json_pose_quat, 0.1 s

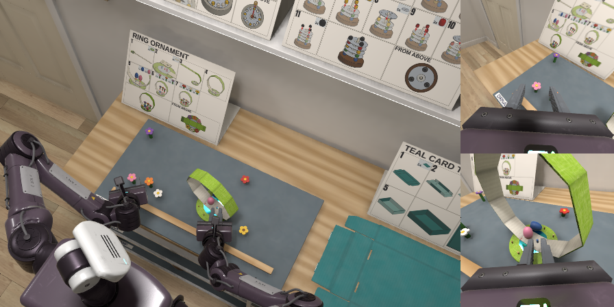R 494 -23 846, 80 37 -47, 43 -90 1, 14. L 422 257 939, 63 52 -57, 64 -77 0, 50. Base. Camera -43 -370 2398, 43 23 -87, 46 -89 -1
{"right": {"position": [0.494, -0.023, 0.846], "rotation": [0.109, -0.837, -0.191, -0.501], "gripper": 0.014}, "left": {"position": [0.422, 0.257, 0.939], "rotation": [0.156, -0.834, -0.302, -0.435], "gripper": 0.050}, "base": [0.000, 0.000, 0.000]}

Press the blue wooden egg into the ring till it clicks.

{"right": {"position": [0.464, -0.038, 0.869], "rotation": [0.109, -0.837, -0.192, -0.501], "gripper": 0.030}}
